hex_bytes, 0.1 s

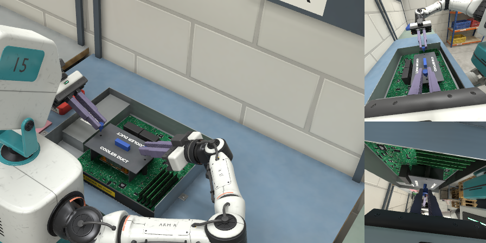R -23 1158 1182, -73 47 49, -56 0 -83, 16. L -170 1158 1283, 73 47 -49, -56 0 -83, 16. Base. Camera 1265, 5 66 75, 100 -7 0

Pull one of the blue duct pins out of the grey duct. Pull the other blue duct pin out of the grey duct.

82C7A879D8058C87F6FF67FC7C17E47FB7397F6FFF800800800
